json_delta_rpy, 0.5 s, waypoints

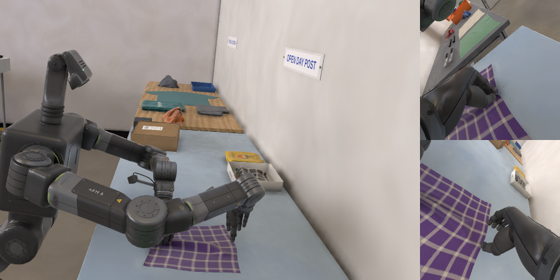R 615 -114 65, 0 0 -100, 6 100 0, 45, tips 15 17 125, 21 77 126, 4 77 125, -13 77 121, -28 79 110. L 380 -106 20, 0 0 -100, 1 100 0, 0, tips 14 -37 125, 23 -48 125, 4 -50 126, -12 -47 122, -28 -49 109. Base. Camera 368 -1181 674, 13 95 -28, 99 -11 10

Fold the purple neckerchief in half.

{"right": {"position": {"x": -1.7, "y": 7.4, "z": -13.1}, "rotation": {"roll": 0.1, "pitch": 0.1, "yaw": 1.4}, "thumb": {"thumb_x": 0.1, "thumb_y": -0.2, "thumb_z": 0.0}, "index": {"index_x": 0.0, "index_y": 0.1, "index_z": 0.0}, "middle": {"middle_x": 0.0, "middle_y": 0.1, "middle_z": 0.0}, "ring": {"ring_x": 0.0, "ring_y": 0.1, "ring_z": 0.0}, "little": {"little_x": 0.1, "little_y": 0.2, "little_z": 0.0}}, "left": {"position": {"x": -0.1, "y": 0.3, "z": -0.1}, "thumb": {"thumb_x": 3.3, "thumb_y": -18.0, "thumb_z": -5.9}, "index": {"index_x": -2.3, "index_y": 9.1, "index_z": -3.7}, "middle": {"middle_x": 0.3, "middle_y": 5.4, "middle_z": -2.5}, "ring": {"ring_x": 0.0, "ring_y": 0.1, "ring_z": 0.0}, "little": {"little_x": 0.1, "little_y": -0.7, "little_z": -0.2}}}
